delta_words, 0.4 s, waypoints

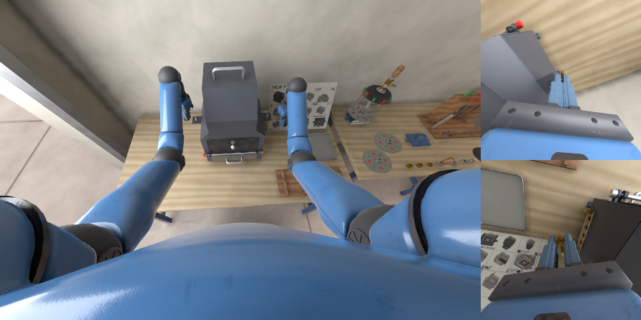R 229 650 571, 2 100 3, -92 3 -40, 17. L -267 599 572, -2 100 8, -85 -6 53, 3. Base. Camera 905, 0 88 48, 100 0 0

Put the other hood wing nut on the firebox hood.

R left 63 up 49 away 37 tipnear 1 ccw 23 close 17 L right 29 up 10 away 22 tipnear 5 cw 18 tipright 1 close 3 B500500500
